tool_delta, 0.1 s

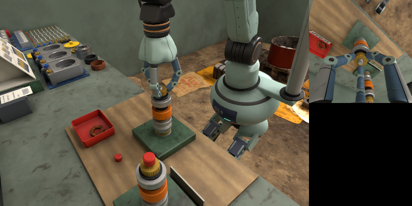R -7 301 469, -1 100 0, 70 0 -72, 29, tips 0 -22 146, 20 10 146, -19 12 146. Base. Camera 1365, -4 60 80, 100 7 0

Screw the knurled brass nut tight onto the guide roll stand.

R500500500499500555485t500516492i478491489m521486488 B500500500
